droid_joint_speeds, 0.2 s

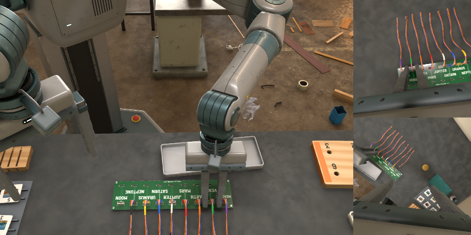R joints 114 49 -96 101 -72 99 -127, 583 -297 293, 0 0 -100, 0 -100 0, 128. L joints 82 15 -92 84 74 -73 34, 698 -19 30, 21 -15 -97, -60 -80 0, 22. Torso joints 656. Camera 956 -318 781, -52 39 -75, 61 80 -1

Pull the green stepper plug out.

[0.00, 0.00, 0.00, 0.00, 0.00, 0.00, 0.00, 0.00, -0.01, 0.00, 0.00, -0.02, 0.00, 0.01, -0.01, 0.83, 0.000]
